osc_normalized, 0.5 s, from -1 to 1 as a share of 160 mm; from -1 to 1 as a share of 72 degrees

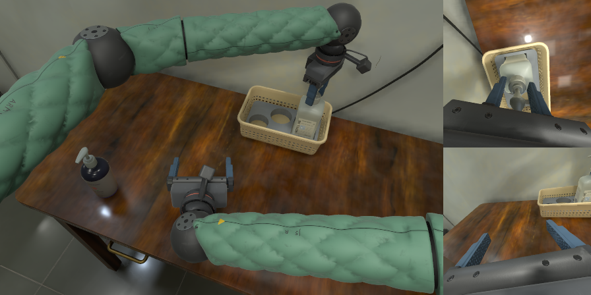R 631 193 152, 76 57 -31, 60 -80 1, 110. L 984 82 164, 0 0 -100, -99 11 0, 42. Base. Camera 346 -75 722, 49 36 -79, 60 -80 0

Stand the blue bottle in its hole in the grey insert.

[-0.006, 0.007, 0.004, -0.001, 0.004, 0.000, -1.00, -0.007, 0.023, 0.309, -0.001, 0.001, 0.000, 0.13, 0.000, 0.000, 0.000]
